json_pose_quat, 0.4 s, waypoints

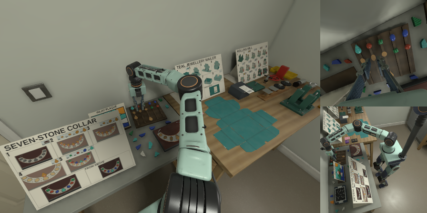R 650 -109 918, 0 0 -100, -18 -98 0, 24. Base. Head -29 43. Camera -7 95 1557, 64 -35 -68, -48 -88 0
{"arm": {"position": [0.650, -0.109, 0.918], "rotation": [0.000, -0.996, 0.088, 0.000], "gripper": 0.024}, "base": [0.000, 0.000, 0.000], "head": [-0.501, 0.752]}

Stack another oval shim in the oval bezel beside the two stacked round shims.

{"arm": {"position": [0.653, -0.110, 0.896], "rotation": [-0.001, -0.996, 0.092, -0.003]}}
